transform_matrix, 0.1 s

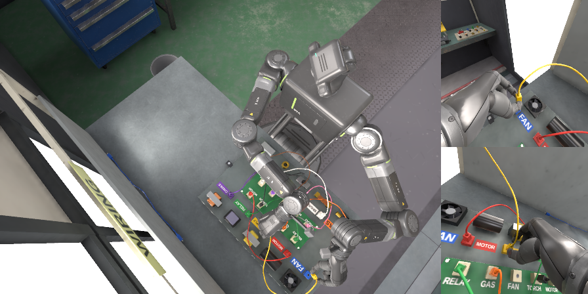R 534 217 76, 3 16 -99, 97 -23 0, 6, tips 15 32 125, 15 63 125, 6 43 74, -10 40 66, -21 39 60. L 536 420 153, 47 -17 -87, -34 -94 0, 3, tips 17 -32 124, 18 -55 125, 7 -45 63, -10 -43 56, -22 -41 51. Base. Camera 686 109 1169, -22 -25 -94, -72 70 -1
right matrix: 0.227 0.973 0.035 0.534 0.959 -0.229 0.165 0.217 0.168 -0.004 -0.986 0.076; gripper: 0.006; thumb: 0.015 0.032 0.125; index: 0.015 0.063 0.125; middle: 0.006 0.043 0.074; ring: -0.010 0.040 0.066; little: -0.021 0.039 0.060
left matrix: 0.815 -0.340 0.469 0.536 -0.295 -0.940 -0.169 0.420 0.498 -0.001 -0.867 0.153; gripper: 0.003; thumb: 0.017 -0.032 0.124; index: 0.018 -0.055 0.125; middle: 0.007 -0.045 0.063; ring: -0.010 -0.043 0.056; little: -0.022 -0.041 0.051
base: 0.000 0.000 0.000

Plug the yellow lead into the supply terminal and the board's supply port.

right matrix: 0.226 0.973 0.040 0.535 0.958 -0.229 0.170 0.216 0.174 0.000 -0.985 0.075; gripper: 0.000; thumb: 0.015 0.037 0.125; index: 0.015 0.058 0.125; ring: -0.010 0.040 0.065
left gripper: 0.000; thumb: 0.020 -0.048 0.118; index: 0.019 -0.040 0.119; ring: -0.011 -0.042 0.056; little: -0.021 -0.041 0.051
